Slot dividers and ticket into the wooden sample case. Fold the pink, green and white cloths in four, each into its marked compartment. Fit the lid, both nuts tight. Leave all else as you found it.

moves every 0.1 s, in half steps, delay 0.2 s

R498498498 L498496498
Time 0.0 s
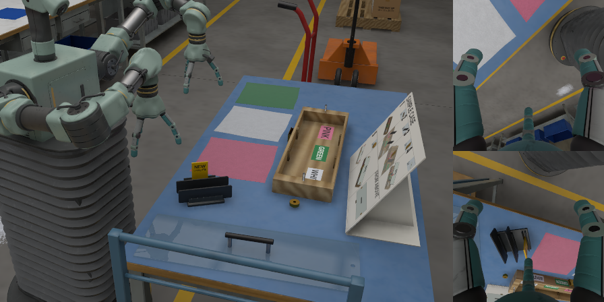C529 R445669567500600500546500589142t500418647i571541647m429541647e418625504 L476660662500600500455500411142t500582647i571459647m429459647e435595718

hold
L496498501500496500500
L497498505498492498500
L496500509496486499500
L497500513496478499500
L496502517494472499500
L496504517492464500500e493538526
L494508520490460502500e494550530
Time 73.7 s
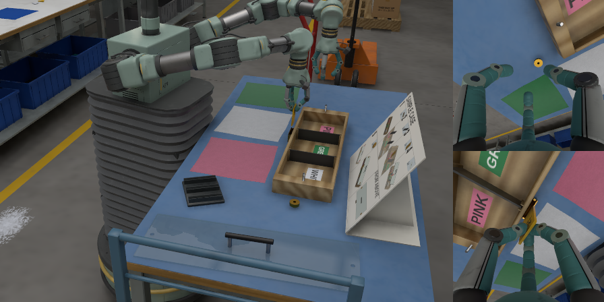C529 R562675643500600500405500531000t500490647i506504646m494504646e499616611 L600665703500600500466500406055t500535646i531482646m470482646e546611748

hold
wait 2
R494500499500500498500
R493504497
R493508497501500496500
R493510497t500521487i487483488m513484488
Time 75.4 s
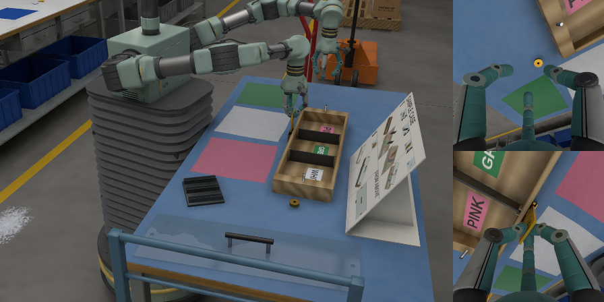C529 R561681642502600500405502531000t500490647i506504646m494504646e499619607 L600665703500600500466500406055t500535646i531482646m470482646e546611748

R496512499
R496512499
R496512499
R496512499
R496512499
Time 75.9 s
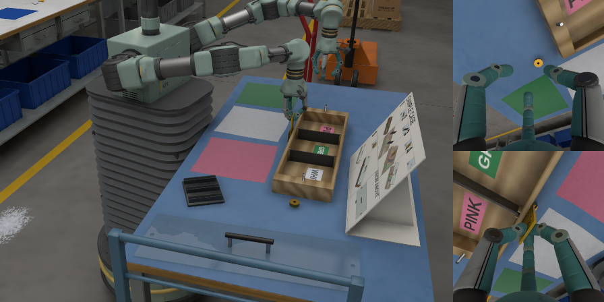C529 R561684642502600500405502531000t500490647i506504646m494504646e499620606 L600665703500600500466500406055t500535646i531482646m470482646e546611748

R496512499
R496512499t500522486i489483488m511483489
R498512498
R498508498
hold
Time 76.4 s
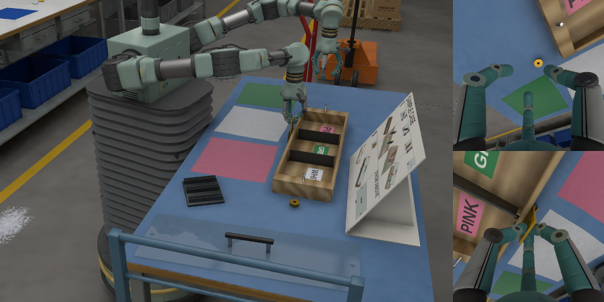C529 R561687642502600500405502531000t500490647i506504646m494504646e499622606 L600665703500600500466500406055t500535646i531482646m470482646e546611748

hold
Rt500514492i493490494m508492494
Rt500502499i499498499m501498499
R496498499t500499500i501501500m499501500
Rt500498500i502501500m498501500
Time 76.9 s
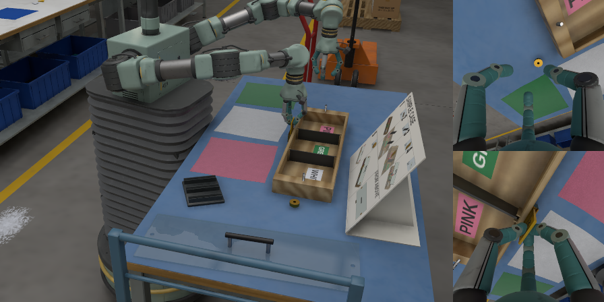C529 R561688642502600500405502531001t500490647i506504646m494504646e500623606 L600665703500600500466500406055t500535646i531482646m470482646e546611748

Rt500497500i503501500m497501500
Rt500494500i507503500m494503500
Rt500487499i515507500m486507500
Rt500490499i512506500m489506500
Rt500494500m492504501
Ri503502501
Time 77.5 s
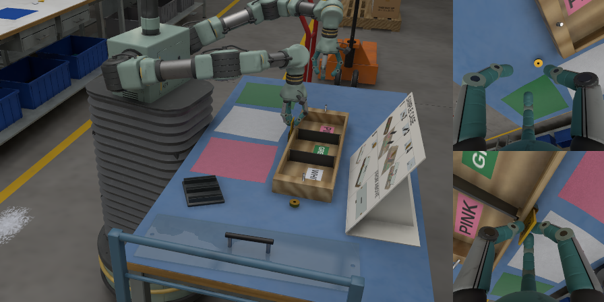C529 R561688642502600500405502531016t500482647i512507646m487508646e499623606 L600665702500600500466500406055t500535646i531482646m470482646e546611748

hold
hold
hold
hold
hold
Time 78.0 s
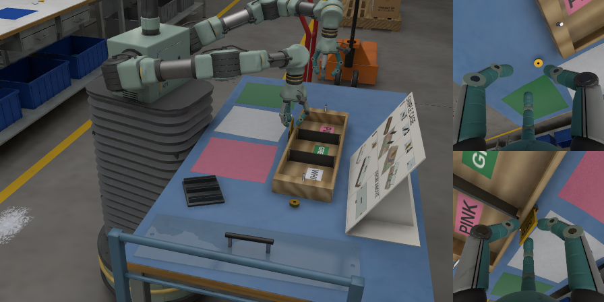C529 R561688642502600500405502531032t500476647i521512647m479512647e499623605 L600665703500600500466500406055t500535646i531482646m470482646e546611748

hold
hold
hold
hold
hold
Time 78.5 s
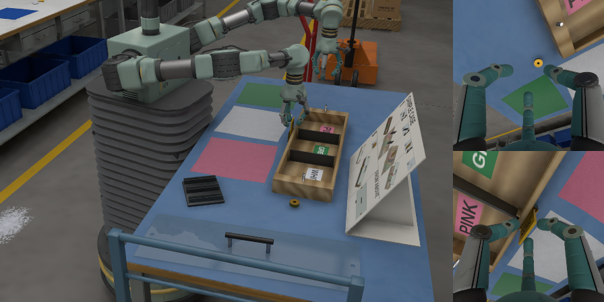C529 R561688642502600500405502531032t500476647i521512647m479512647e499623606 L600665703500600500466500406055t500535646i531482646m470482646e546611748

hold
hold
hold
R498494498 L483500487500490500500t500502500i501499500m498499500
R498488498 L467508472500478502500
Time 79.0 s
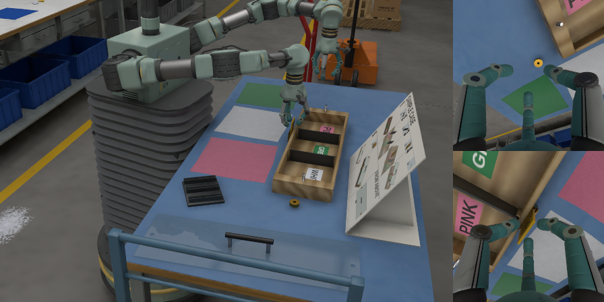C529 R561688642502600500405502531032t500476647i521512647m479512647e499623606 L600665703500600500466500406055t500535646i531482646m470482646e546611748

R496474499 L439518446501456504500
R493460497500502498500 L416526424501438506500i501500500
R483448489502504500500 L395534406503424505500e516532480
R470444476502508500500t500497500i503502500m497502500 L385538398504416507500
R448462452506512501500t500488500i510506500m489506500 L381540395502412508500
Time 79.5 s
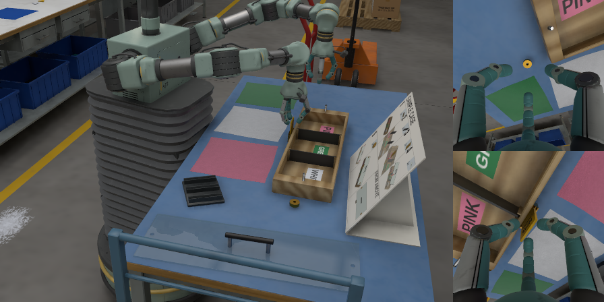C529 R561685642502600499405502531032t500476647i521512647m479512647e499621606 L592668696498600500485500401058t500537646i532481646m468481646e546612748

R427486428508518500500t500488500i511506500m489507500 L381538395502410508500
R408510408510522500500m491505500 L380538393502410508500
R395524396511524502500 L380538393500410508500
R390532393511526502500 L380540393498410509500
R388534392511526502500 L381540397496410509500
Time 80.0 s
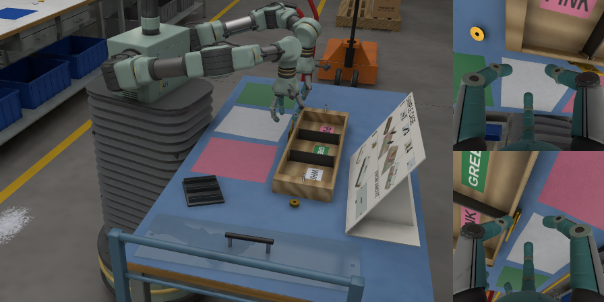C529 R551679632503600503408501540055t500464647i530517647m470518647e492616589 L569676674493600500544503410058t500537646i532482646m468481646e550619741

R388536394511526502500 L381540397496410509500
R388536392513526501500 L381540397495410507500
R388534392513526501500 L379540396493410508500
R390536391513526501500 L379540396493410506500
R395536396511526502500 L383540399493412506500
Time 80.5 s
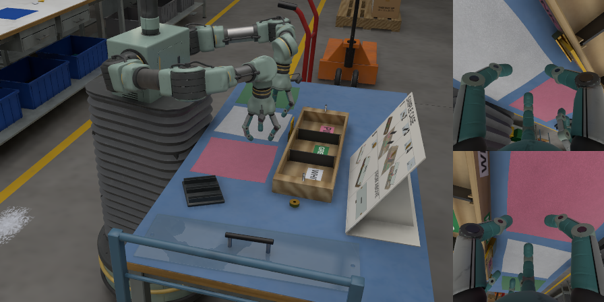C529 R527687607504599511418497558058t500463647i532518647m468518647e466624555 L542686650491599492591505460058t500537646i532482646m468481646e554633723

R404540407509524502500 L391542407493418506500
R422544427506518501500 L412548425495434505500
R446548450504512501500 L437552448495452505500
R472546475 L465550471497472503500
R488540492 L485544489498486502500
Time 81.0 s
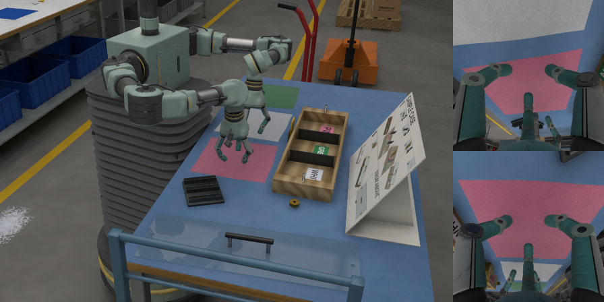C529 R508695589506598517429492569058t500463647i532518647m468518647e445630542 L521694631494598484599508511058t500537646i532482646m468481646e553644705

R496528501 L496530501
R498518502 L498518502
L498508502
hold
Lt500498500i497502500m503502500
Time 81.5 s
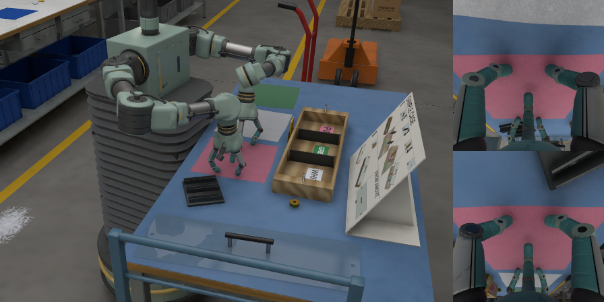C529 R505703585506598518430491571058t500463647i532518646m468518647e441635540 L517703628495598482597509523058t500537646i532482646m468481646e551651701

Lt500494499i492504498m508505498
Rt500499500 Lt500490498i487507497m513508496
Ri501500501
Lt500505502i507496502m494496502
Lt500509503
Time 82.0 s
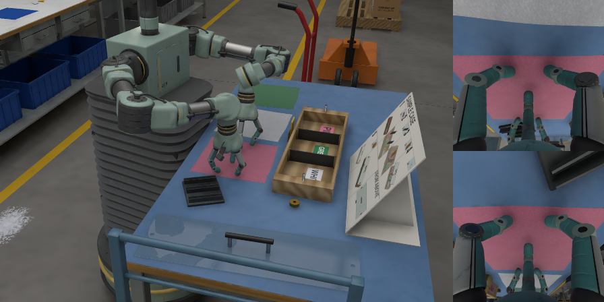C529 R505703585506598518430491571057t500464647i531519646m468518647e441635540 L517703627495598482597509524045t500533645i525485645m474485645e551651700

Ri502500501 Lt500511503
Rt500498500 Lt500511503
Lt500510502i505497501
Lt500510502i505497501m499500500
Li505498501
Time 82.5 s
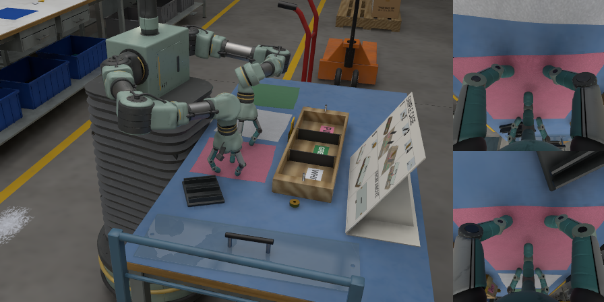C529 R505703585506598518430491571057t500463646i531518646m468518647e441635540 L517703627495598482597509523053t500534646i529483646m469482647e551651700

Rt500504501i497498501m505497500 Lt500498501i498502501m504503500
R500504500 L503504505t500496501i497502501
L503506505t500495500
R498504498t500506500i496497500m505497500 L502506508t500494500i496503500m505503500
R498504498t500506500i496496500m505497500 Lt500494500i496503500
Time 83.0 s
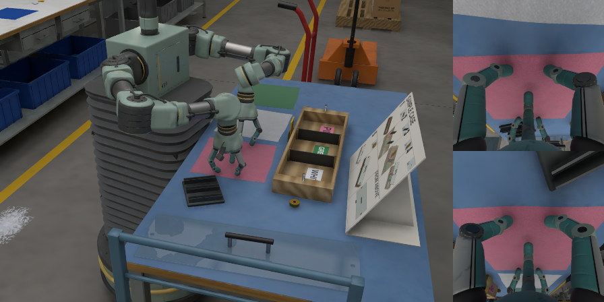C529 R505703585506598518430491571054t500465647i530518646m471517647e441635540 L517703627495598482597509523053t500535647i530482647m471483647e551651700

R498504498t500506500i496496500 L500506508t500494500i496504500m505503500
R498504498t500506500i497496500m505497500 Lt500494500i496504500m505503500
R496504499t500506500i497497500m505497500 L498506509t500494500i496503500m505503500
R496504499t500505500i497497500m505497500 L498506509t500495500i497503500m505503500
R496504499t500505500i497497500m505497500 L500506508t500495500i497503500m505503500
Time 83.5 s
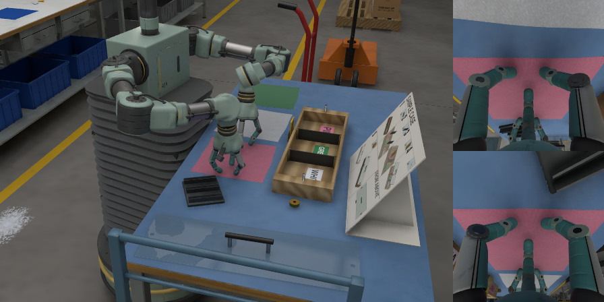C529 R505703584506598518430491571038t500473647i524515646m478513647e440635540 L518703628495598482597509523037t500526647i524485646m478487647e551651701

R498504498t500505500i497497501m505497500 L500506508t500495500i497503500m505503500
R497504497t500505500i497497501m505497500 Lt500495500i497503500m505503500
Rt500505500i497497501m505497500 L498506509t500495500i497503500m505503499
R497504497t500505500i497497500m505497500 Lt500496501i497503501m505503500
Rt500505500i497496500m505497500 L500506508t500496501i497502501m505503500
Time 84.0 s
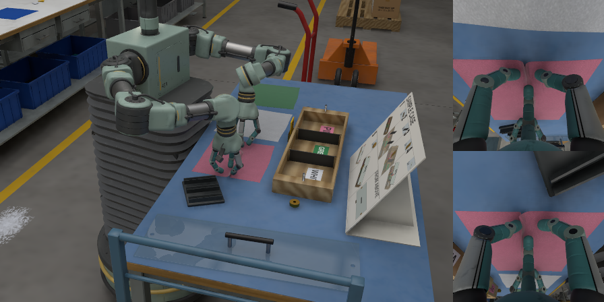C529 R504703584506598518430491571025t500481647i520513646m484509647e440635540 L518703629495598482597509523024t500519646i519488646m484491647e551651702

R499504496t500505500i497496500m505497499 Lt500496500i497503500m504502500
Rt500504500i497496500m505497499 L500506508t500495500i496503500m505503500
R499504496t500504500m505497499 Lt500495500i497503500m505503499
R497504497t500504501i498497501 L500506508i497503501m505503500
Rt500504501i498497501m504497500 L500506508t500496500i497504500m505503499
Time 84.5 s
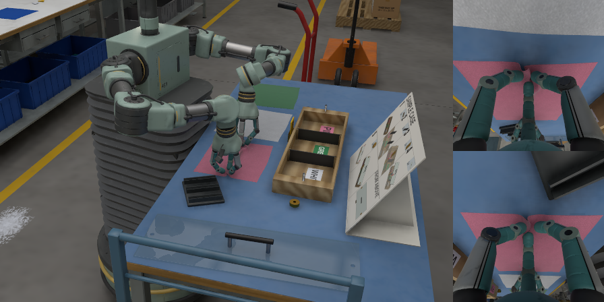C529 R504703583506598518430491571011t500488646i514510646m491505647e439635540 L518703630495598482597509523011t500512646i513491646m490494647e551651703

Rt500504500i497497500m505497499 Lt500495500i497504500m505503499
R498504498t500505500i497496500m505496499 L499506506t500496500i497504500m506503499
Rt500506500i496496500m503497499 Lt500495500i497504500m506504499
Rt500501499i496496500m502497498 Lt500495500i496504500m506505499
Ri495496500 Lt500494500i496504500m503503498
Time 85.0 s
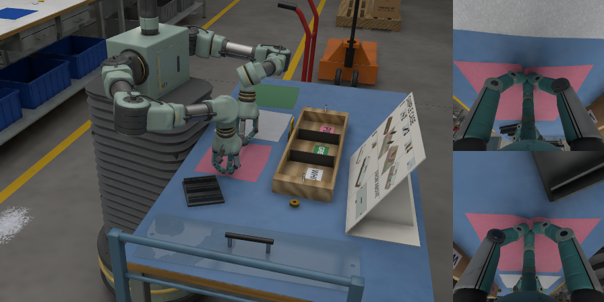C529 R504703582506598518430492571004t500492647i511508647m493506648e439635539 L518703630495598481597509523001t500507647i509493647m494495648e552651704

Rt500507497i495495497m508493495 Li495504499
R498504500t500520490i481488486m522485484 L497506505i494505499
R498496502t500530480i470481472m533479470 L497498503i494505499m504504497
R498486502t500533475i465477464m537476461 L497490503t500487493i486510491m518512489
R497476503 L498478502t500475483i473517476m532520474
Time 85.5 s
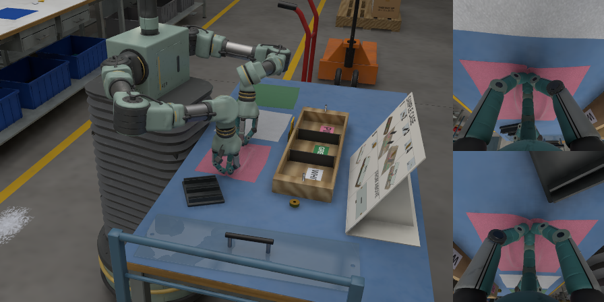C529 R504703582506598518430491571001t500494648i508507647m494506648e438635539 L518703631495598481597509523000t500504649i506495648m493494649e552651704

R498466502t500531477i467478467m536476463 L498468502t500465473i463523460m541525458
R498458502t500526482i472481475m530479472 L499458504t500469477i466521466m537523465
R499460504t500521488i479485483m524483481 L499462504t500475483i473518476m531519474
R498472502t500517490i483487487m520485485 L499472504t500474482i472519474m532520472
Lt500472480i468521470m535522468
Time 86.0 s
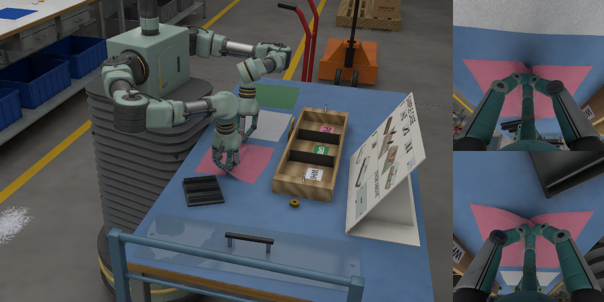C529 R504699582506598518430491571000t500495647i507507647m495506647e438633539 L518699631495598482597509523000t500503648i505495648m495495649e552648704

Lt500501499i499503499m502503498
R500496502
hold
hold
Lt500492496i491506494m510506494
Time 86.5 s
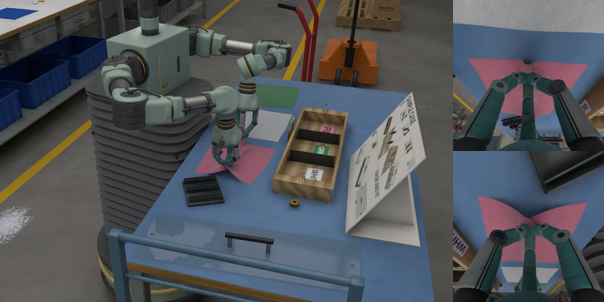C529 R504696582506598518430491571000t500494647i507507647m495506648e438632539 L518696631495598482597509523000t500506648i506495649m493496649e552646704

R499498504 Lt500493496i491505495m509505495
R501498506 L500500502t500494497i493504496m507504496
Lt500496498i496503497m505503497
Li495504497
L500498502
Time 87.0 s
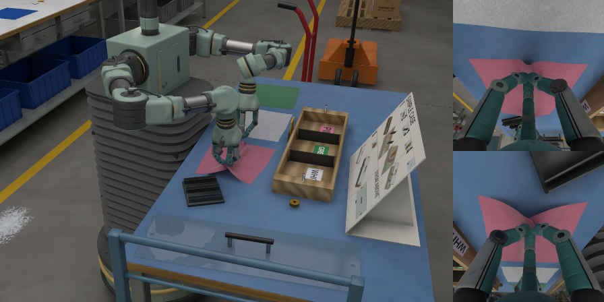C529 R504696582506598518430491571000t500494647i507507647m495506648e438631539 L518696631495598482597509523000t500506648i506496648m493496648e552646704

Li495503497m506504497
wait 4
Lm506503496
hold
Lt500499498i497502498m504502497
Lt500510500i507496500m493496500
L498500500t500520500i519489500m481489500
Lt500523499i524486499m477486499
Lt500521499m481489499
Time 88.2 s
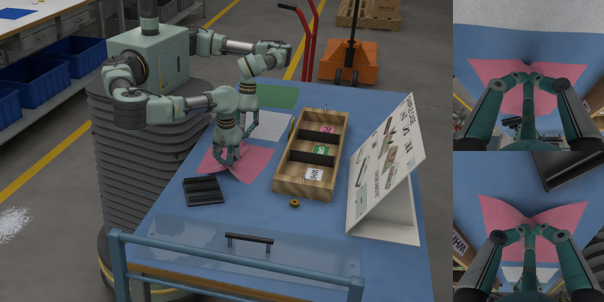C529 R504696582506598518430491571000t500494647i507507647m495506648e438632540 L518696631495598482597509523012t500515648i511493647m488493648e552646704

Li511494499
hold
Lt500501500i501500500
hold
L498500502
L498502500
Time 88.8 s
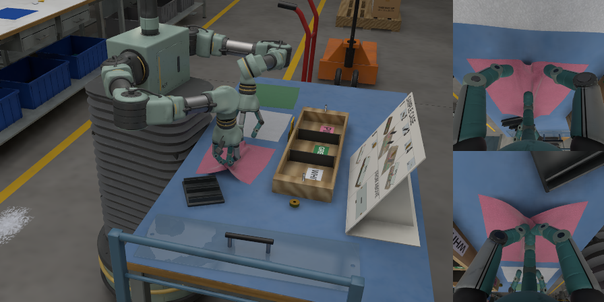C529 R504696582506598518430491571000t500494647i507507647m495506648e438632540 L518696631495598482597509523054t500535647i530482647m470482647e552647703

L498504498
L498504498
L498504498
L498502498
L498502498
L498504498
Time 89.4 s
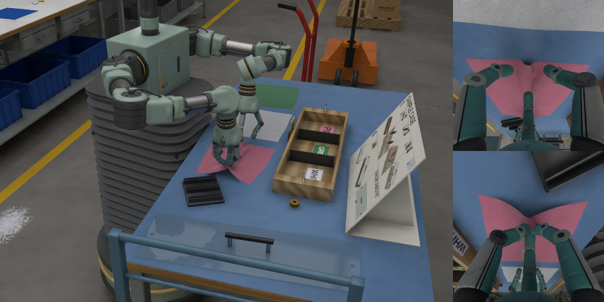C529 R504696582506598518430491571000t500494647i507507647m495506648e438632540 L518697630495598482597509523054t500535647i530482647m469482647e552647703

L498504498
L498504498
L498504498
L498504498
L498504498
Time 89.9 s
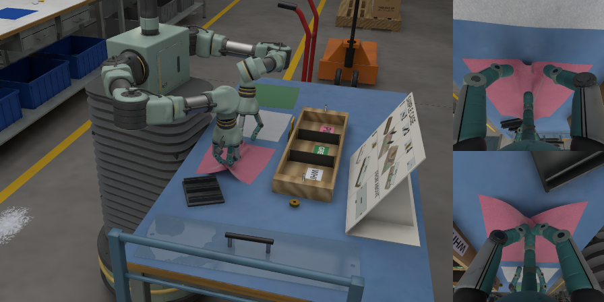C529 R504696582506598518430491571000t500494647i507507647m495506648e438632540 L518699629495598482597509523054t500535647i530482647m469482647e552648702

L498504498
L498506498
L498510500
L498516500
L498516502
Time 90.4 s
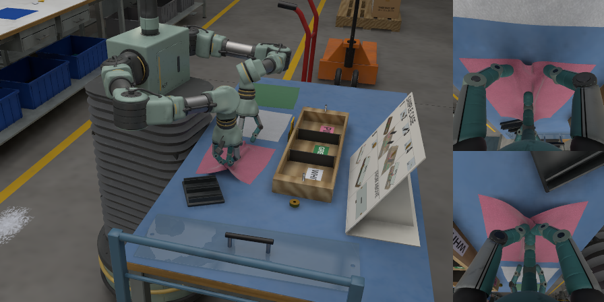C529 R504696582506598518430491571000t500494647i507507647m495506648e438632540 L518700628495598482597509523054t500535647i530482647m469482647e551649701

L498514502
L498508502
hold
hold
L498506502t500497500i498502500m503502500
